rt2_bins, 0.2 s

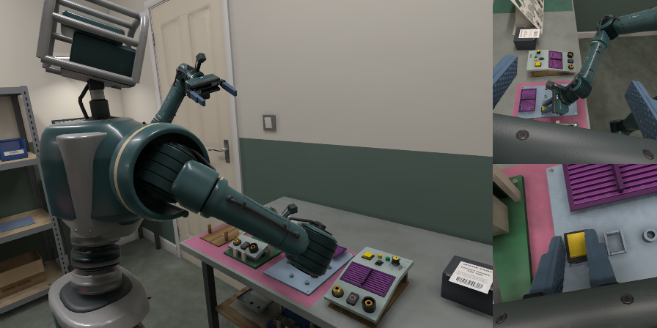R 528 -145 37, 71 0 -70, 0 -100 0, 21. L 423 65 541, -7 -90 -43, -97 17 -19, 110. Base. Camera -222 -725 547, 67 71 -22, 71 -70 -7

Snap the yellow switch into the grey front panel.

0 128 128 128 128 128 128 255 128 128 128 128 128 128 0 128 128 128
